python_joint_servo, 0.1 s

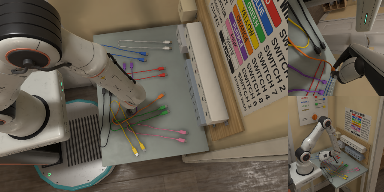R joints 4 38 126 -104 -76 -25, 401 179 58, 29 67 -68, -93 37 -2, 0, tips 22 52 177, 23 83 178, 9 64 89, -15 61 80, -31 60 73. Torso joints 556. Camera 451 -270 920, 7 32 -95, 97 -24 -1
arm.servo_j([0.076, 0.662, 2.204, -1.819, -1.325, -0.435])
arm.gripper.move(0.000)
arm.move_thumb(0.022, 0.052, 0.177)
arm.move_index(0.023, 0.083, 0.178)
arm.move_middle(0.009, 0.064, 0.089)
arm.move_ring(-0.015, 0.061, 0.080)
arm.move_little(-0.031, 0.060, 0.073)
torso.move(0.556)

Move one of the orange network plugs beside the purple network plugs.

arm.servo_j([0.010, 0.728, 2.176, -1.813, -1.310, -0.471])
arm.move_thumb(0.023, 0.065, 0.173)
arm.move_index(0.024, 0.070, 0.174)
arm.move_little(-0.030, 0.059, 0.073)
